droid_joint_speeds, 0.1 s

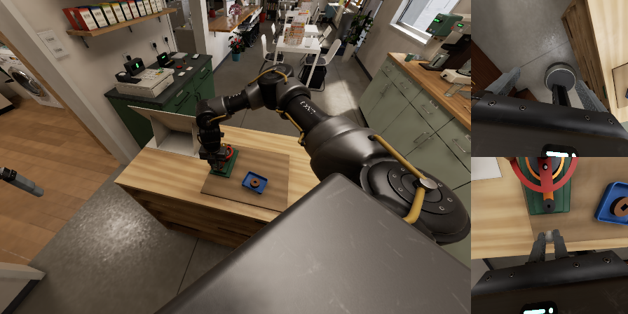R joints 90 27 -111 93 -69 -1 18, 533 -219 121, 0 0 -100, -67 -75 0, 17. L joints 119 36 -113 93 -84 23 144, 549 315 360, 0 0 -100, 0 -100 0, 110. Torso joints 870. Head -35 49. Camera 114 -44 712, 54 -37 -76, -57 -82 0

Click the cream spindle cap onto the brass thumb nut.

[0.31, 0.14, -0.11, -0.34, -0.07, 0.39, -0.82, 1.00, 0.00, -0.01, 0.00, -0.01, 0.00, 0.01, -0.01, 0.00, -0.002, 0.00, 0.00]
